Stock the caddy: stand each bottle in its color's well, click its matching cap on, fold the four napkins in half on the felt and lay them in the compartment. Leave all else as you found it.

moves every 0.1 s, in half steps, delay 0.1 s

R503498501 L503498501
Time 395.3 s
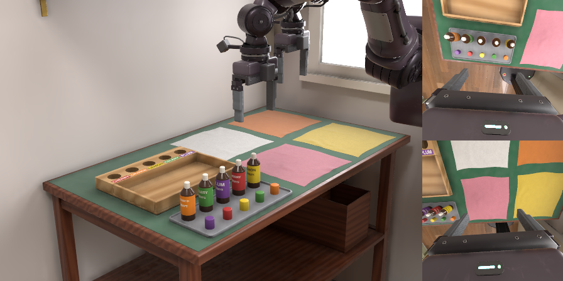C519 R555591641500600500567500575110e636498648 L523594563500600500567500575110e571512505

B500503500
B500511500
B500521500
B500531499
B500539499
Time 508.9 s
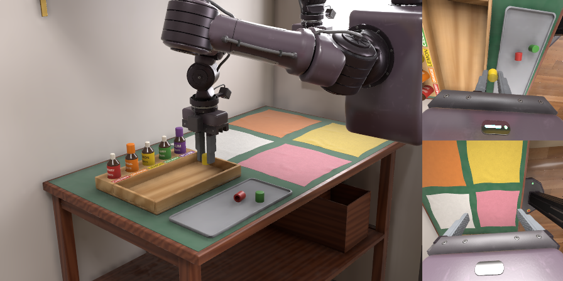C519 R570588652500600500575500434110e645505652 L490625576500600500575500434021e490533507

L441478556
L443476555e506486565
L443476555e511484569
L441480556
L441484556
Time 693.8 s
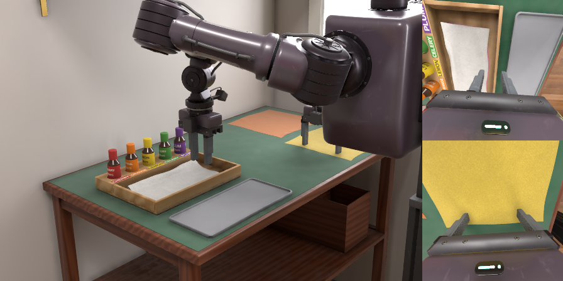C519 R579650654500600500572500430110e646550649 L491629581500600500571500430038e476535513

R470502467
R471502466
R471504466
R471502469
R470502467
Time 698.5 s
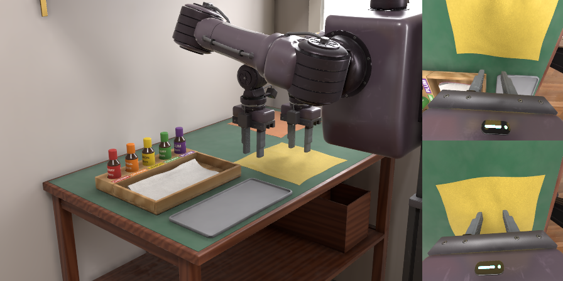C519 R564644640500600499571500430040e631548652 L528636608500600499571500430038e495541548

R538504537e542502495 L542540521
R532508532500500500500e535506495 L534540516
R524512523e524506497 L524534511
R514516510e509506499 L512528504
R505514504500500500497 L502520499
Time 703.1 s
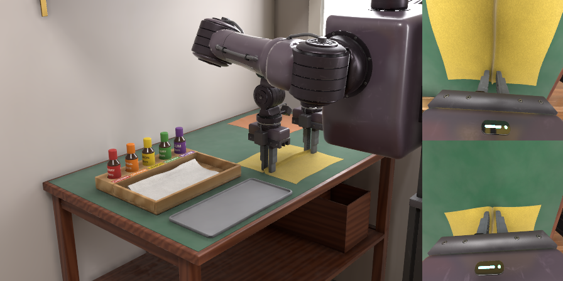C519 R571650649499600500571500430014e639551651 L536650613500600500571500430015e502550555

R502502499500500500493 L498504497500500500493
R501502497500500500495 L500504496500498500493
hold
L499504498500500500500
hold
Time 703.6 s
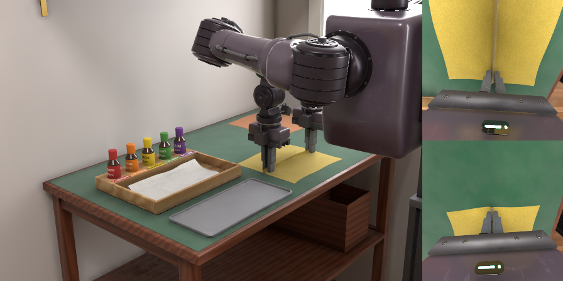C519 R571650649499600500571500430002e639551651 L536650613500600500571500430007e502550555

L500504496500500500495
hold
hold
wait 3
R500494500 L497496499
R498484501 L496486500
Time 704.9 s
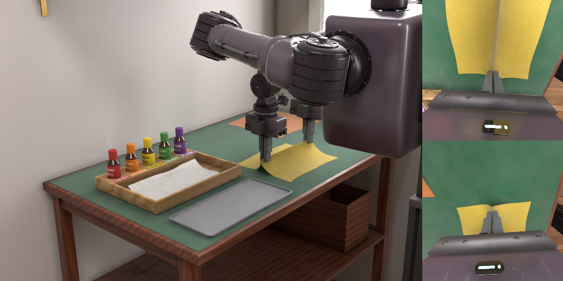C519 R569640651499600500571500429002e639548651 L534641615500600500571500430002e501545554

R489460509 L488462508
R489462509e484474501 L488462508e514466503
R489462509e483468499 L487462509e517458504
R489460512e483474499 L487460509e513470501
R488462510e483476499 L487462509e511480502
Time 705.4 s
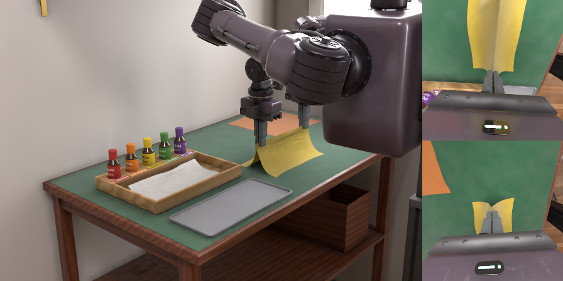C519 R566630654500600500571500429002e637542651 L531630618500600500571500430002e503536553

R489462509e482472497 L487462509e510482501
R489462509e485474498 L488462508e515474502
R491466508e485480498 L490468506e518474503
R493474507e486482497 L492472505e517480504
R495480503e486484497 L495480503e512488504
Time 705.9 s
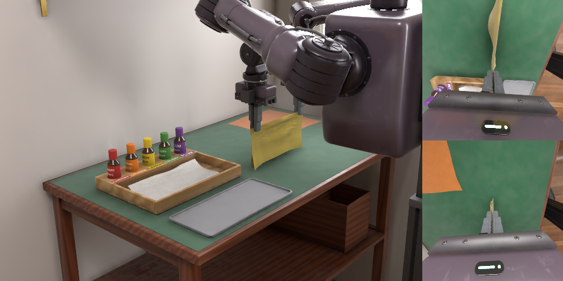C519 R563621657500600500571500429002e634535650 L528621621500600500571500430002e506529553

R497486502e489486498 L496486500
R498492501
L498498497
hold
hold
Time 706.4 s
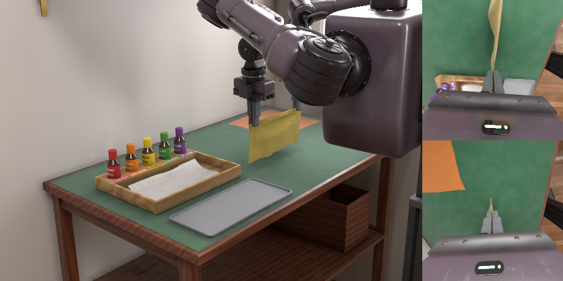C519 R562619658500600500571500429002e634533649 L527619622500600500571500430002e506528552

hold
hold
hold
hold
hold
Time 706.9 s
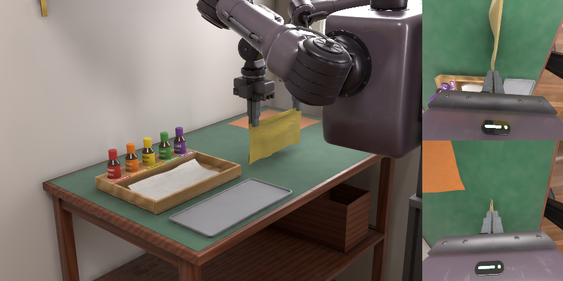C519 R562619658500600500571500429002e634533649 L527619622500600500571500430002e506528552

hold
hold
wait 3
R504504495 L503504493
R508510490 L507510488
R511516488501498497500 L512516485
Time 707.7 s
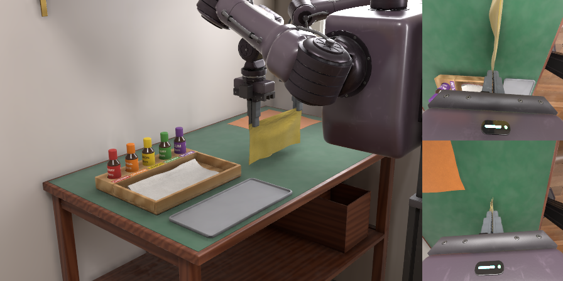C519 R563620658500600500571500429002e635534649 L527620622500600500571500430002e506529552

R513520487 L514518484
R515520483 L513520483
R516522480 L514522481
R517522482 L516522480
R517522482 L518522479
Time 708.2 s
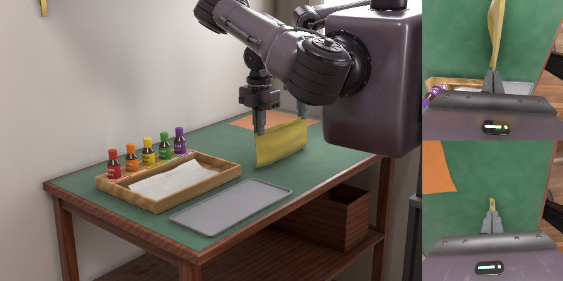C519 R567626654501600500571499430002e637537650 L531626618500600500571500430002e504532552

R517522482 L518522479
R518522479 L516522480
R519522481 L516522480
R519522481 L516522480
R517520482 L516522480
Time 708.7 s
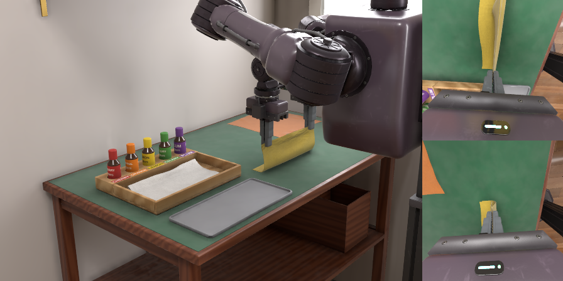C519 R571633649501600500571499430002e641540649 L536633613500600500571500430002e502536552

R517520482 L516522480
R519522481 L516520480
R518522479 L518522479
R519520481 L518522479e503508505
R519520481 L518520479
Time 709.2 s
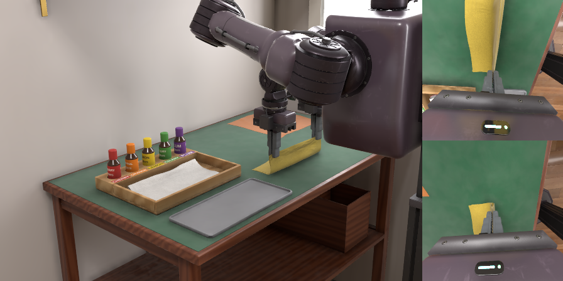C519 R576639644501600500571499430002e644544649 L541639608500600500571500430002e502539553

R519520481 L518520479
R519520481 L518520479
R519520481e511520498 L518520479
R519520481 L516520480
R515516483 L514518481
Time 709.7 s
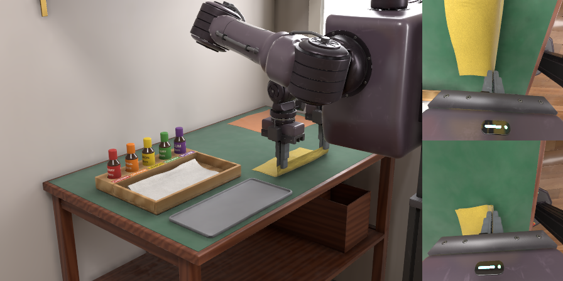C519 R581646639501600500571499430002e648548648 L546645604500600500571500430002e502542554

R512514485 L511514484
R510510489 L507510488
R506506491e509514499 L505506492
L503502493
R502500499500500500522 L501500494498500501522
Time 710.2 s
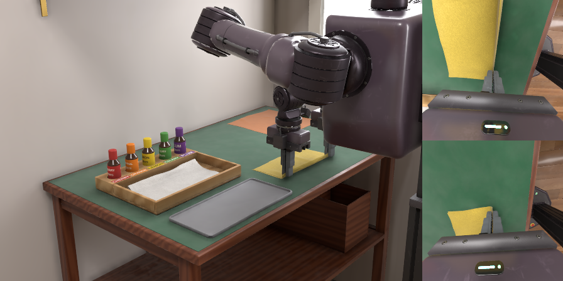C519 R584649637501600500571499430002e650550648 L548649601500600500571500430002e502544554

hold
R501498497
hold
hold
hold
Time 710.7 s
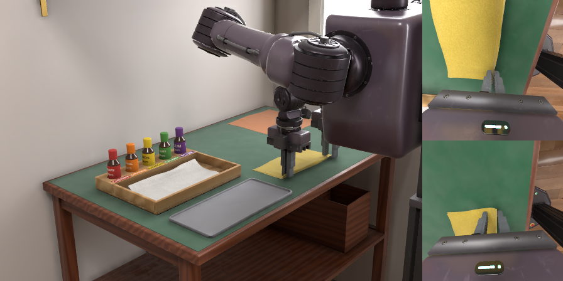C519 R584649637501600500571499430024e650550648 L548649601499600499571500430018e502544555

hold
hold
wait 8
R501498497500500500492 L501498497502500499492
hold
hold
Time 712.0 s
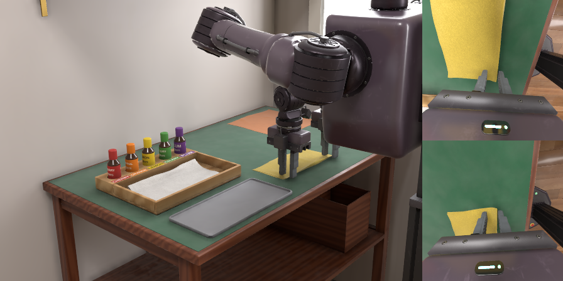C519 R584649637501600500571499430024e650550648 L548649601500600500571500430024e502544554

hold
hold
hold
R501498497500500500484 L499500498500500500484
hold
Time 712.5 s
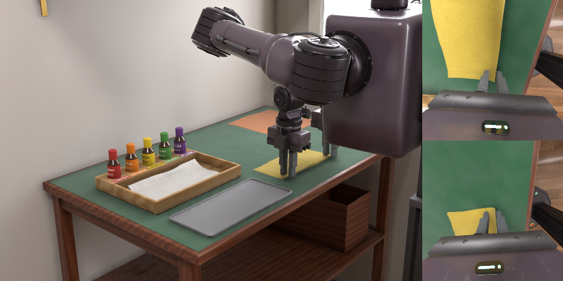C519 R584649637501600500571499430002e650550648 L548649601500600500571500430003e502544554

hold
L501498497
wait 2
R493488504 L493488504
R486478511 L488478510
R480468517 L482468516
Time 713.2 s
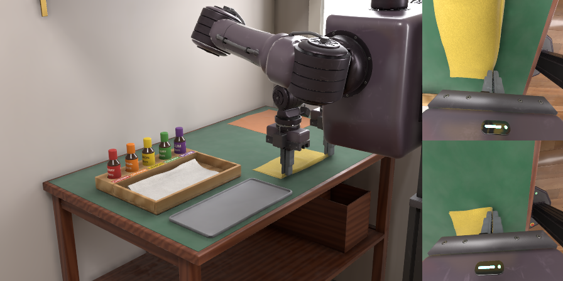C519 R582647638500600500571499430002e649550648 L547646602500600500571500430002e502543554

R477462519 L475462521
R475456523 L473458524
R473454524503500501500 L473454524e508470497
R471452525 L471452525
R473450524 L471452525500502500500
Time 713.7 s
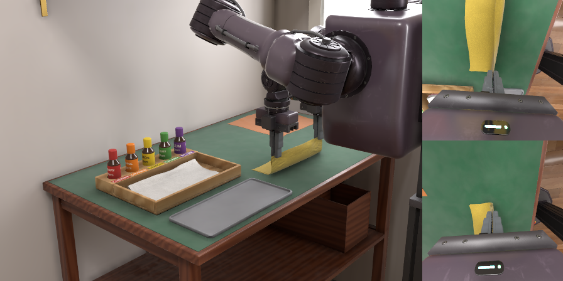C519 R575635645500600500571500430002e645546649 L540635609500600500571500430002e502535552

R470450524e474470504 L471452521
R470450519500500500500e471460502 L470450519
R470450517e471456499 L471448518
R470450517e470458498 L472448516
R470448517e470464498 L471450514
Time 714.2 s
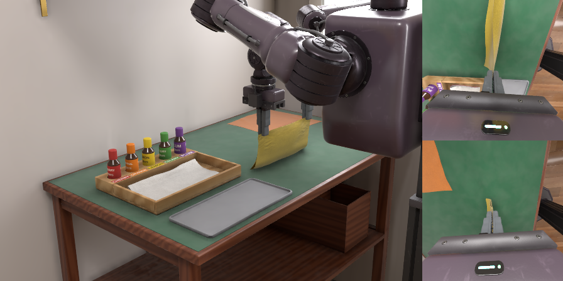C519 R567621652500600500571500430002e638536649 L531621616500600500571500429002e503528550

R467450512e466462495 L468452513e513468494
R461458501e458458494 L459460502e510464489
R452470492e449466495 L451470491e495474482
R446484482e444480498 L447484479
R443496474e442488499 L445496473500498500500
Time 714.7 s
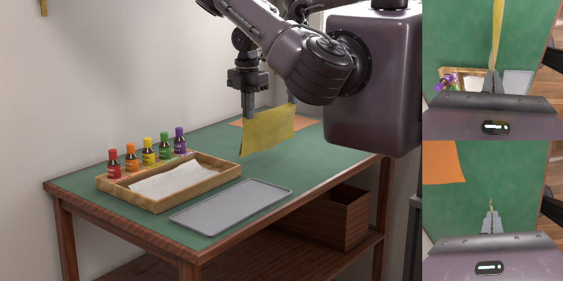C519 R555612652500600500571500430002e626526648 L519612616500600500571500429002e502521545

R444500472 L444500472
R446500471 L446500471
R446500471 L447500470
R447500472 L447500470
R446500471 L446500471
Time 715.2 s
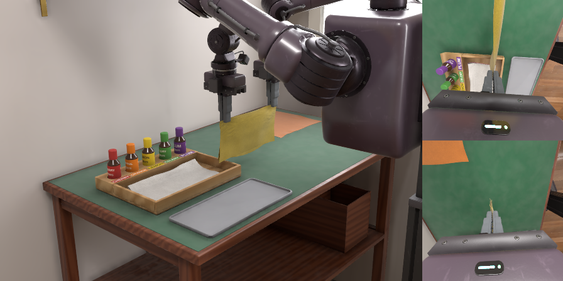C519 R539612645500600500571500430002e611525646 L504612608500600500571500430002e494520537

R444498472501498502500 L446500471
R444498472e439492479 L446500471
R446500471e440482472 L446500471
R446500471e438488470 L446500471500498500500
R445498473e441498474 L446500471
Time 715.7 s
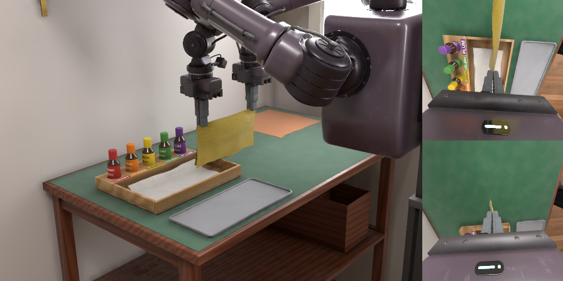C519 R523612637500600501572501431002e595522640 L488613601500600500572499430002e489520529

R447500472 L446500471
R447500472500498500500 L447500472
R447502472 L447500472
R445500473 L447498472
R447498472 L447498472
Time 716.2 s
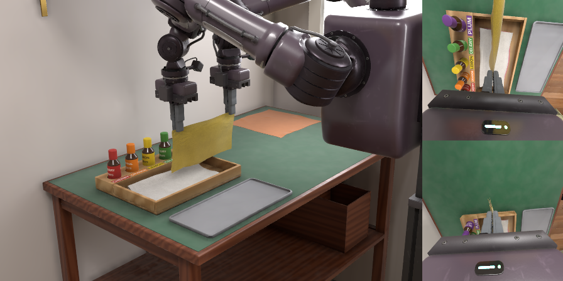C519 R507613630501600501573500431002e580523632 L473613594501600500572499431002e485521522

R448500474 L448500471501498502500
R448500474 L448500471
R447500472 L447500472
R447500472 L447500472
R449500476 L450500473
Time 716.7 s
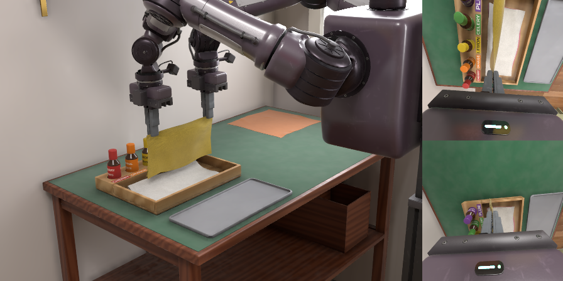C519 R492613623501600501572500431002e566527620 L457613586500600500572500431002e482522517

R456500479499498503500 L457500477
R465498482 L465498482
R478498488500500500500 L477498486
R487500491 L487498491
R495500496 L494500494
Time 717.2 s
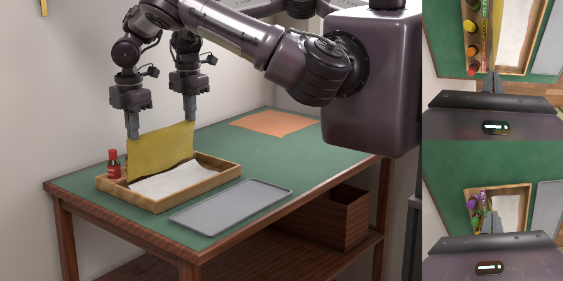C519 R482613618501600500573500432002e557531609 L448614581500600500572500431002e481523516

hold
hold
hold
R506498498
hold
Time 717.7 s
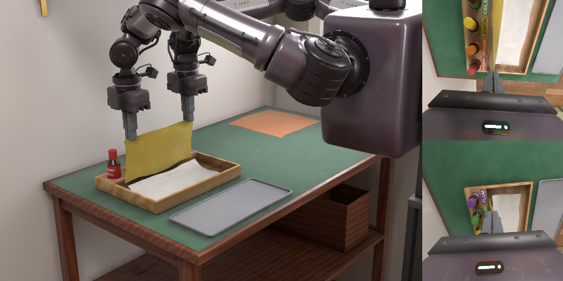C519 R481613618500600500573500432002e557532609 L447614581500600500572500431002e481523516

hold
hold
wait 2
R510500501 L506496501
L507496503
R508500502
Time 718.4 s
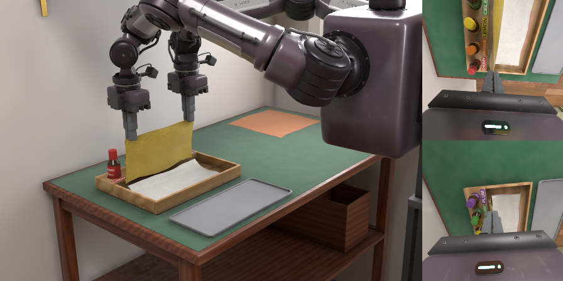C519 R482614618500600500573500432002e557531610 L447613582500600500572500431002e481523516

hold
hold
R506498498
hold
hold
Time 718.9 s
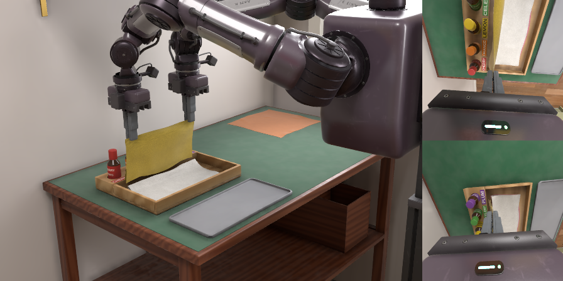C519 R482614618500600500573500432002e558531610 L447613582500600500572500431002e481523516

hold
hold
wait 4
R506500498
R510504496 L508502495500498500500
R513506491 L512506490
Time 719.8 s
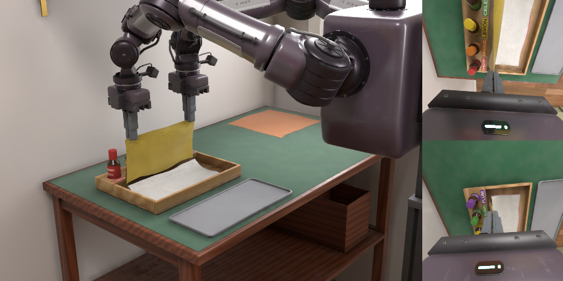C519 R482614618500600500573500432002e558531610 L448614582500600500573500431002e481523516

R514512489 L511512488
R516518488 L514518489
R519522485499498503500 L517522486
R521520484 L520520483
R524520485 L523520483e490518488
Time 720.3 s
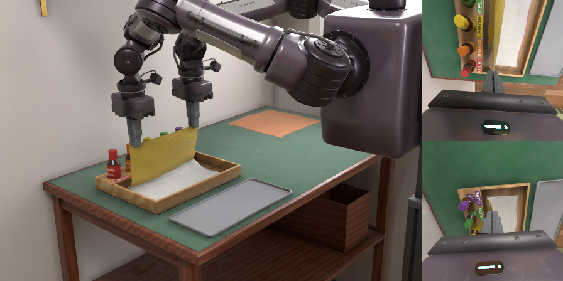C519 R486619615499600500573501432002e561531616 L451619578500600500573500432002e479525511

R523520483 L521520482e487524487
R521522482 L520522483e488522489
R521522484 L518522484
R519524485 L519522485
R519522485 L521522484
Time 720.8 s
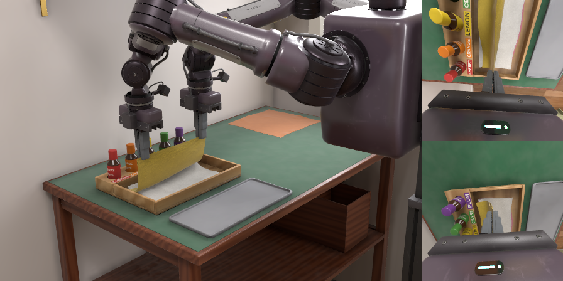C519 R491625610499600500574501432002e563533620 L456625574500600500573500432002e476529505

R521522484 L518522484
R521522484 L518522484
R519522485 L519522485
R519522485 L519522485
R519524485 L519522485e494520494
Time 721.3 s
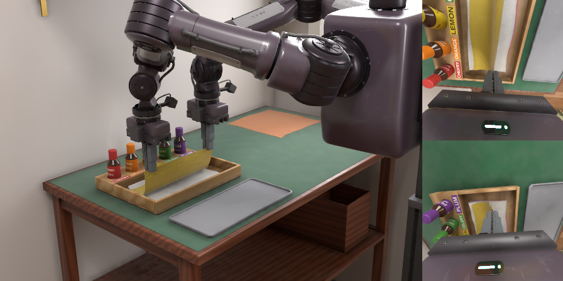C519 R495632606499600500573501432002e565536623 L460632569500600500573500432002e475532502

R519524485 L518524484e492528491
R519522485 L518522484e493526493
R517522486 L519522485
R517520486 L517518486
R515516490 L514514489
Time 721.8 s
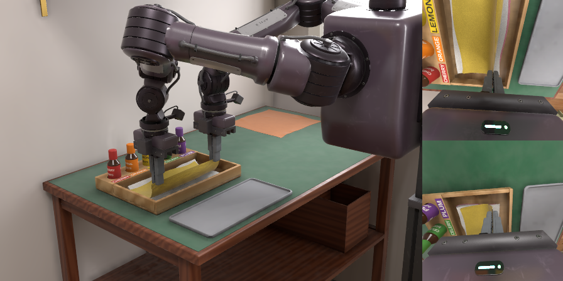C519 R500638602499600500573501432002e565539625 L465639565500600500573500432002e473537498

R510510494 L510510494
R507506496 L507508496
R506502498
R506500498
hold
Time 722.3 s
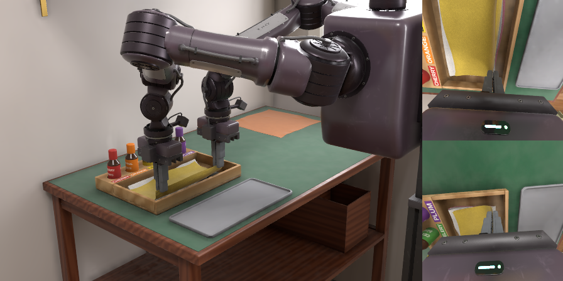C519 R501641601499600500573501432002e565540626 L466641564500600500573500432002e473538497

hold
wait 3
R500498500
R498498501
hold
hold
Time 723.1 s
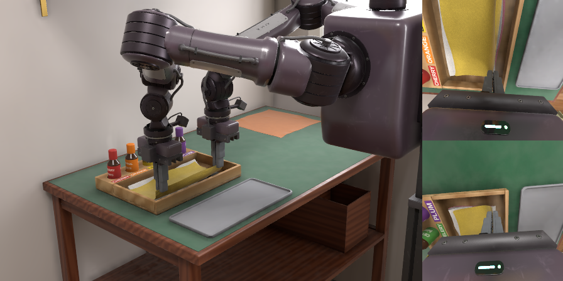C519 R501641601499600500573501432002e565540625 L466641564500600500573500432002e473538497

L504498500
hold
R504500500 L503500498
R506504498499502498500 L503502498
R505506497 L505504497
R505506497 L508506497
R506504498 L506504498498498501500
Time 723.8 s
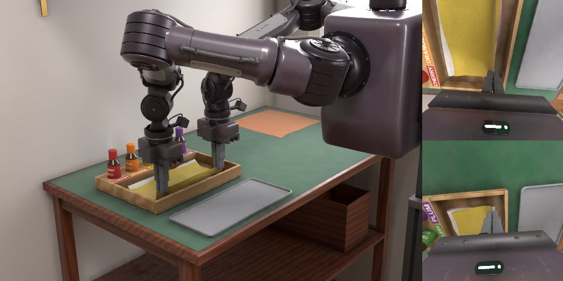C519 R501642600500600500573500432002e565541625 L467642563500600500573500432002e473539497

R506502498 L504502500
L504500500500500500500
R503500501500500500515 L503498498500500500515
hold
L503498501
